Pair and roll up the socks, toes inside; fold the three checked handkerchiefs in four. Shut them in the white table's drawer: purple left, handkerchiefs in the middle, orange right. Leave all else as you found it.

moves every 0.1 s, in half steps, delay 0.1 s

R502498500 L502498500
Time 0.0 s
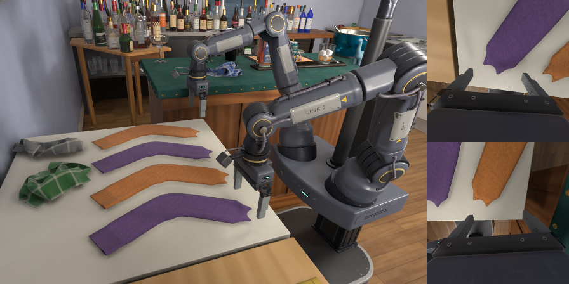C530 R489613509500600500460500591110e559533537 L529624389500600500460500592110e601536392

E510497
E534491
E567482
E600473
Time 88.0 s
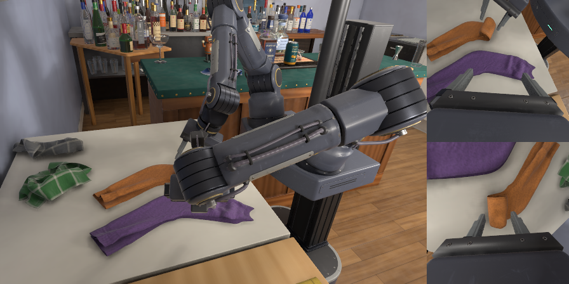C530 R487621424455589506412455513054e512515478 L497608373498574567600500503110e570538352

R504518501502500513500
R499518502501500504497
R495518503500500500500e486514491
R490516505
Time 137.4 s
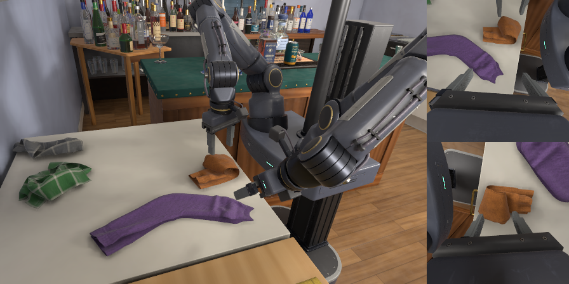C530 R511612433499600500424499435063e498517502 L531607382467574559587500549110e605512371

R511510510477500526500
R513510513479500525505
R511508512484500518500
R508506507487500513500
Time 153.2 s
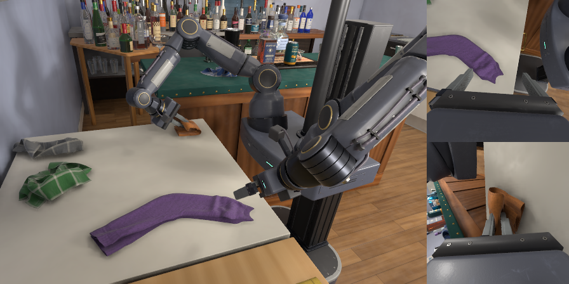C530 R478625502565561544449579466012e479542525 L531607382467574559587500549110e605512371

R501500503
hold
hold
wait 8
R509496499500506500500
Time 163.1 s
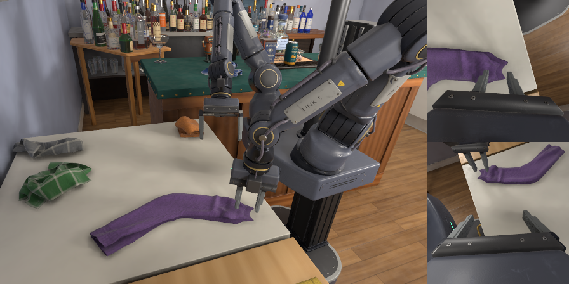C530 R511607441502575433400500497110e512508536 L527627385493600501598507484040e584512371

L499512502
L499512502
L501512503
L502512501
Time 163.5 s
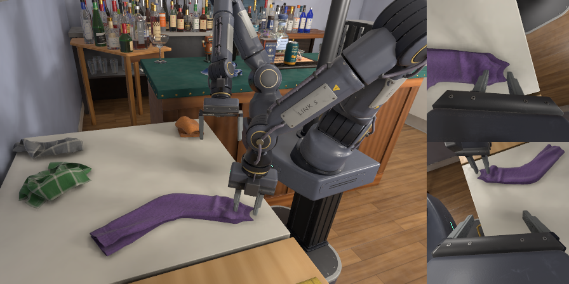C530 R511607441502575433400500497110e512508536 L527630386494600501598507484040e581514370

L502508501
L502504501
L502504501
hold
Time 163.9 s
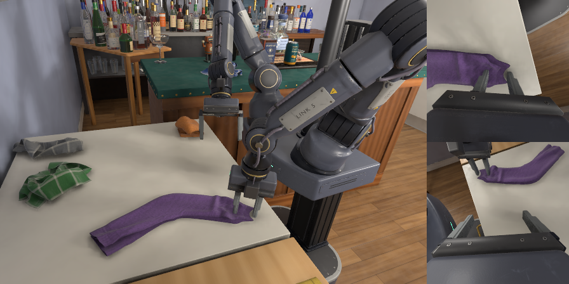C530 R511607441502575433400500497110e512508536 L527632386493600501598507484040e580514369

L502502501500500500500
hold
L502502501500500500494
L500502500
L497502501500500500488
L495502503
L495502503500500500483
L497502501
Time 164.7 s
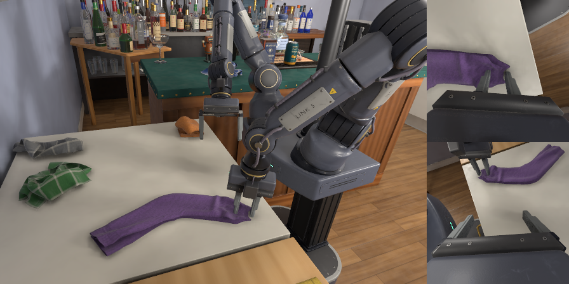C530 R511607441502575433400500497110e512508536 L525631386492600501598508484023e580515369

L497502501501500498494
L497502501
L497504501500500500492
L497504503
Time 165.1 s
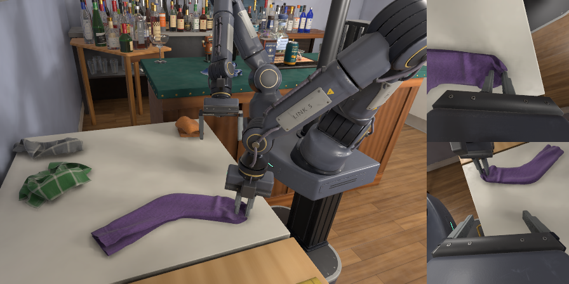C530 R511607441502575433400500497110e512508536 L525631386492600502598508484011e579515369

L497502503499500497497e494508492
L497504503e492510491
L496504501500500500500e494506494
L496502501
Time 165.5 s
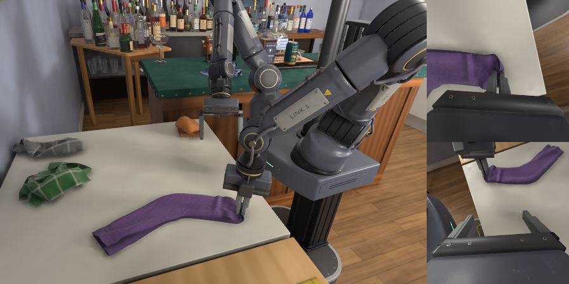C530 R511607441502575433400500497110e512509536 L524631386493600501598507484005e579516368

L495504503
hold
hold
hold
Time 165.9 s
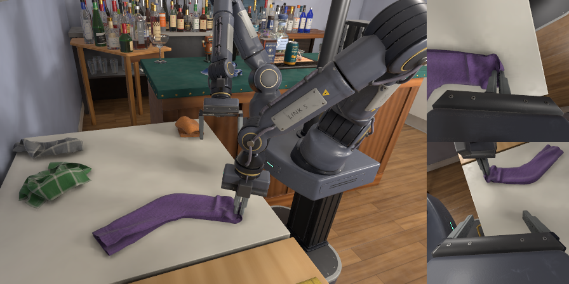C530 R511607441502575433400500497110e512508536 L523631386493600501598507484004e578516368

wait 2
L502496501500500494500
L500488500498500487500
L497478503496500480500
L497472503496500475500
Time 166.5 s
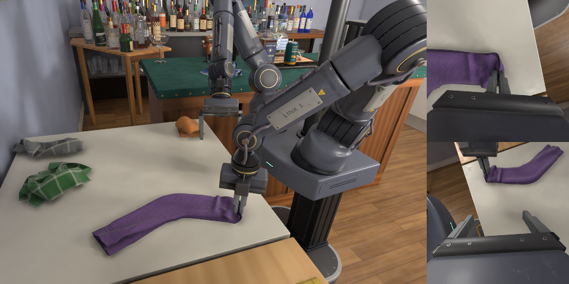C530 R511607441502575433400500497110e512508536 L522630386500600500599500484004e577517368

L492472504496500473500
L488474504496500473500
L484478503496500473500
L482480502494500473500
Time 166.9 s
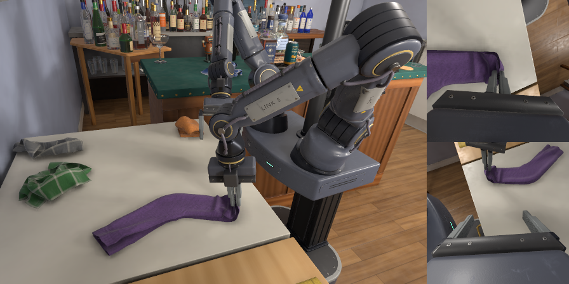C530 R511607441502575433400500497110e512508536 L520623387521598497596478484004e567520369

L482486504494500473500
L483490507496500473500
L482492504496500473500
L480492504494500473500
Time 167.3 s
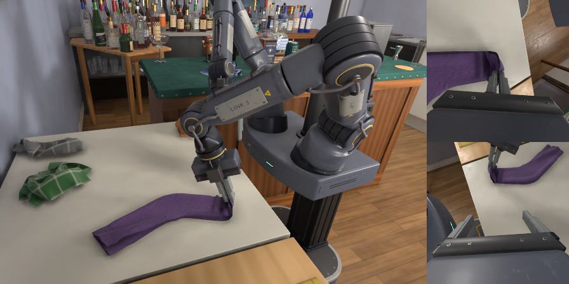C530 R511607441502575433400500497110e512508536 L515621387541591494590459485004e554526371

L482496504494500475500
L482498504496500473500
L480502504496500473500
L477506505494500473500
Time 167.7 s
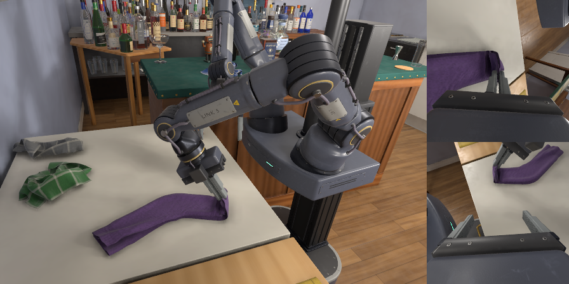C530 R511607441502575433400500497110e512508536 L511621388558581491580441487004e542534374

L477510505494500473500
L477514505496500475500
L480520504496500480500
L482522502496502486500
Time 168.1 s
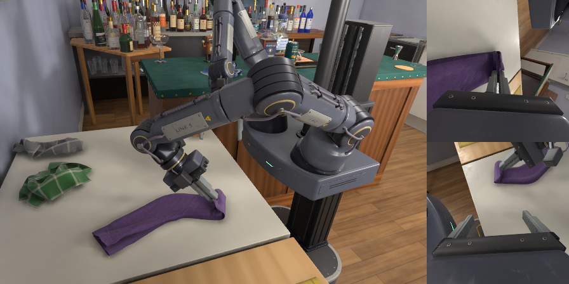C530 R511607441502575433400500497110e512508536 L505624389572568489567427489004e530545380

L487520502499502491500e470528526
L493514502499500496500e480514523
Le489506513
hold
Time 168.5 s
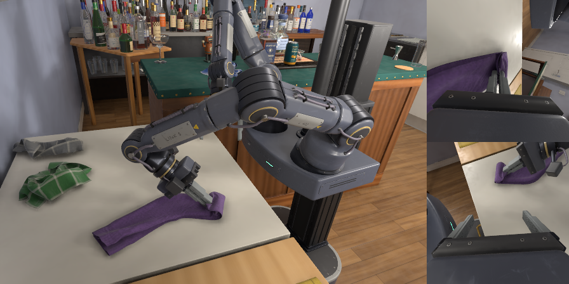C530 R511607441502575433400500497110e512508536 L503627389575564488564424490004e526549384

L502500501500500500500
L502500501
hold
hold
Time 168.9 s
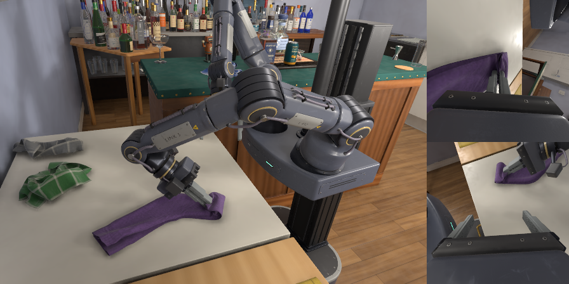C530 R511607441502575433400500497110e512508536 L503627389576564488564423490004e525549384

L504494499500500500512
L507492498
L506494500
hold
hold
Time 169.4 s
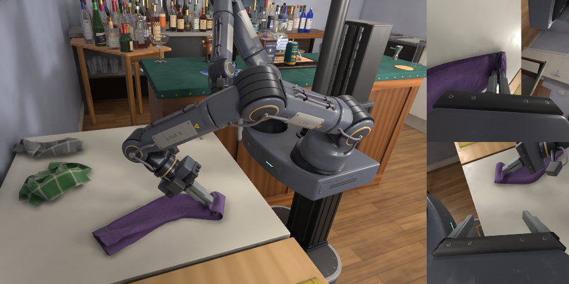C530 R511607441502575433400500497110e512508536 L504626389576564488563423490011e526548384

hold
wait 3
L497498501
L491498501
L487496502
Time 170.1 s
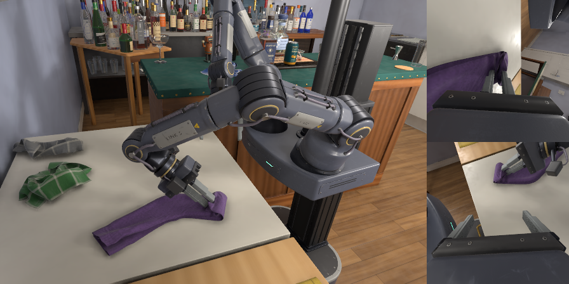C530 R511607441502575433400500497110e512508536 L503626389576564488564423490016e525549384

L484492503499500502503e490502518
L477486505501500509500
L473482506503500516507
L477480505503500522500
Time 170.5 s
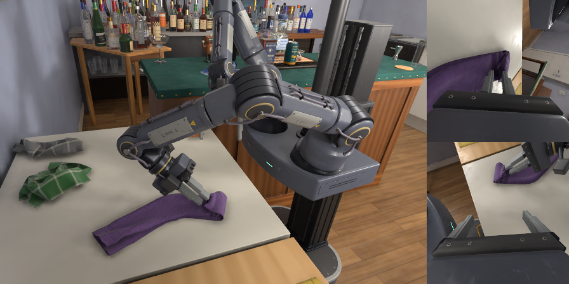C530 R511607441502575433400500497110e512508536 L498624390573568488567426489023e525547387

L484476503504500527504
L495478503504500531500
L504482499506500532504
L511484499506500532500
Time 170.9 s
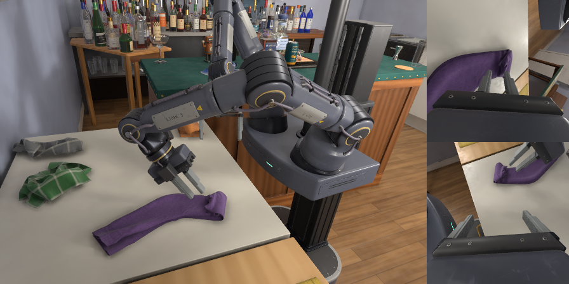C530 R511607441502575433400500497110e512508536 L496620391558581490580442487031e533537383

L513486498506500532504
L515488499506500532500
L516490497504500531504
L516492497504500531500
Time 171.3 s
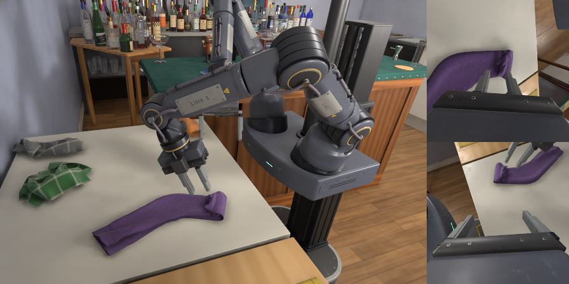C530 R511607441502575433400500497110e512508536 L498617390537593494592463485039e546526378

L518494498506500532503
L520496498506500534500
L520498498506500534503
L520500498506500532500
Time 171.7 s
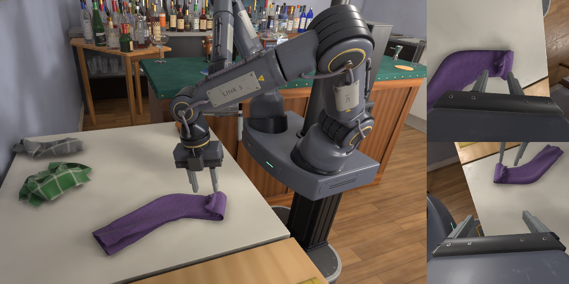C530 R511607441502575433400500497110e512508536 L501617390516599497597483484042e558519375

L520504496506500532504
L522506497504500531500
L524508498504500531500
L520506498504500525500
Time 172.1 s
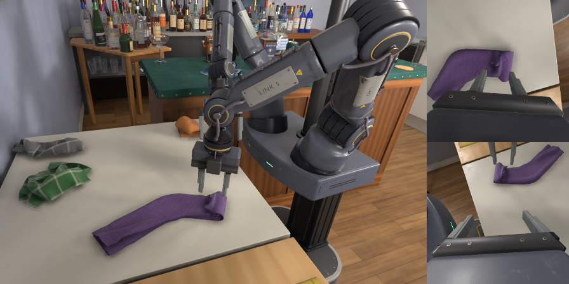C530 R511607441502575433400500497110e512509536 L506618389490599501598510484049e575512375

L513504498503500516500
L506502500501500509500
hold
hold
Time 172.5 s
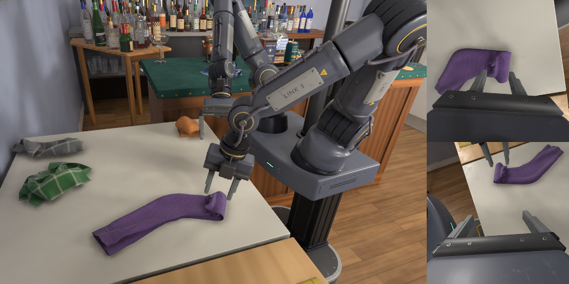C530 R511607441502575433400500497110e512509536 L508619389479598503596521484049e579511375

L502500501
hold
L508508501
L513518500500500500497
L513526498
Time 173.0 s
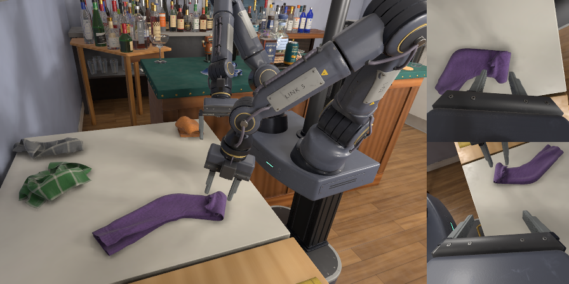C530 R511607441502575433400500497110e512508536 L509620389479598503596521484049e579511375

L513530498
L508526501
L502520501
L500518500
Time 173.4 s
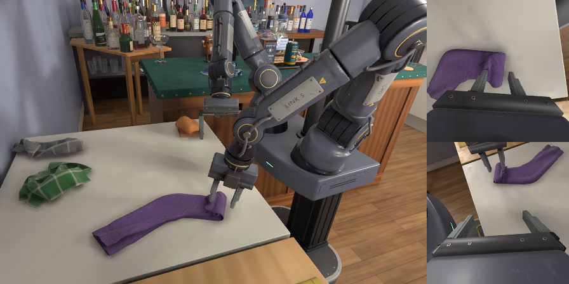C530 R511607441502575433400500497110e512508536 L511626388479598503596521484046e576513373

L500516500500500500497
L499512502
L497508501
hold
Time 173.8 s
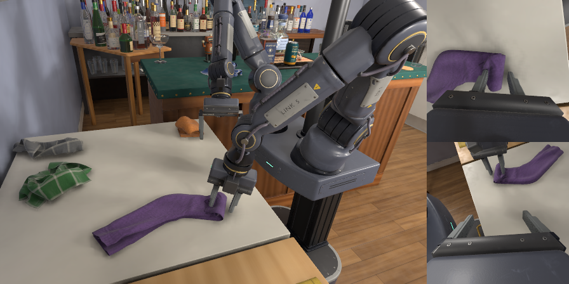C530 R511607441502575433400500497110e512508536 L511630388479598503596521484043e573514372

hold
hold
L499498502500500500493
L497498501500500500487
L495498503
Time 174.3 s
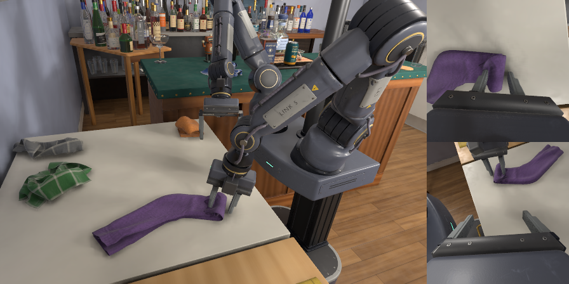C530 R511607441502575433400500497110e512508536 L510630388479598503596521484043e573514372

L495500503500500500481
hold
L497498501500500500490
L497498501500500500492
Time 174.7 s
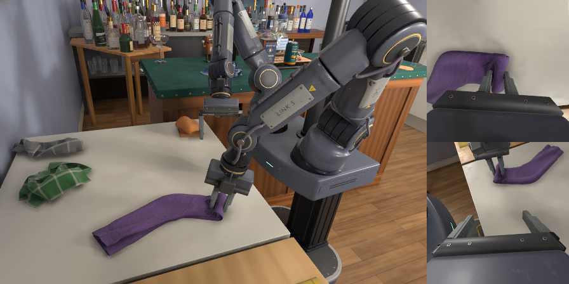C530 R511607441502575433400500497110e512508536 L509630388479598504596521484024e572515372

L497498501500500500490
L497498501
L495498503500500500494
L495500503
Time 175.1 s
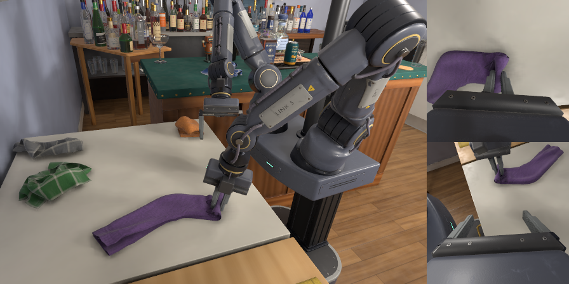C530 R511607441502575433400500497110e512508536 L508630388479598504597521484008e571515372

L495500503
hold
L497498503
L497498501
